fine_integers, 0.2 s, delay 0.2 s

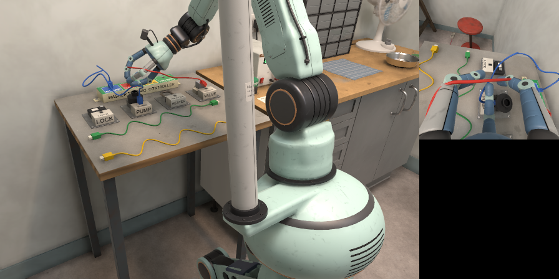R 450 209 940, 13 82 -56, 94 -29 -20, 24, tips 0 -16 146, 6 22 144, -18 11 146. Base. Camera -490 557 1317, 71 -49 -52, -55 -83 3
45020,20915,94003,-19147,-12610,-8245,2365,0,-1633,14569,620,2158,14381,-1777,1059,14637,0,0,0

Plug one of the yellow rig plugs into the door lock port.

35295,25567,93689,-21141,-6236,-5079,2889,0,-2088,14660,2277,756,14702,-1777,1086,14651,-81,63,25
